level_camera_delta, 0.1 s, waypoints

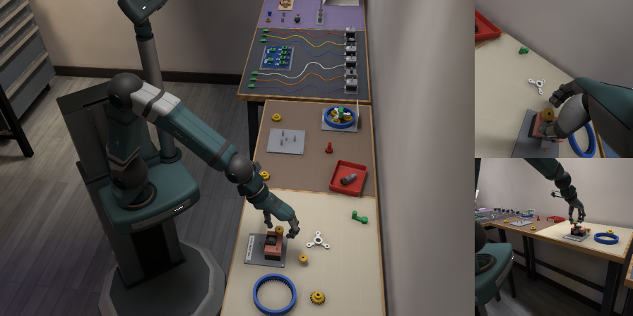R 67 1041 811, 0 100 2, 88 1 -47, 46, tips 15 17 124, 24 78 125, 6 77 125. Base. Camera 1117, -4 68 73, 100 5 0

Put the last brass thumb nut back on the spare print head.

R501483499499499500495t500502500i499500500m500499500 B501500500
